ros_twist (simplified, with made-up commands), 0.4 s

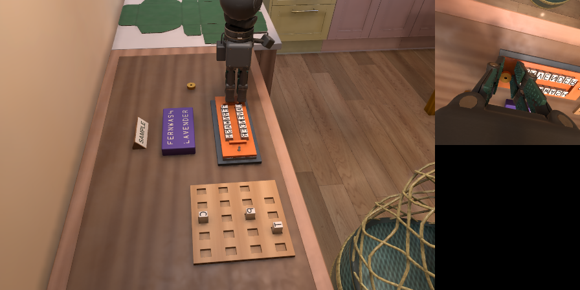R 696 -93 59, 0 -1 -100, -17 99 -1, 23. Camera 631 606 555, 11 -71 -70, -99 -16 1

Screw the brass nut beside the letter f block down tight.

twist: {linear: {x: 0.000, y: -0.002, z: 0.000}, angular: {x: 0.00, y: 0.00, z: 0.19}}
gripper: {position: 0.036}
